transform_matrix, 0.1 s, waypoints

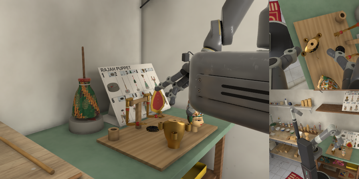R 436 -122 163, 15 47 -87, 99 -9 12, 69, tips 0 -47 176, 30 123 159, 0 45 178, -30 122 159. Base. Camera -54 386 347, 83 -53 -19, -54 -84 0
matrix: 0.027 0.988 0.151 0.436 0.878 -0.095 0.468 -0.122 0.477 0.120 -0.871 0.163; gripper: 0.069; thumb: 0.000 -0.047 0.176; index: 0.030 0.123 0.159; middle: 0.000 0.045 0.178; ring: -0.030 0.122 0.159
base: 0.000 0.000 0.000

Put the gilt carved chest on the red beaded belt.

matrix: 0.191 0.965 0.177 0.427 0.821 -0.256 0.510 -0.126 0.538 0.048 -0.842 0.138; index: 0.030 0.125 0.157; ring: -0.030 0.126 0.156
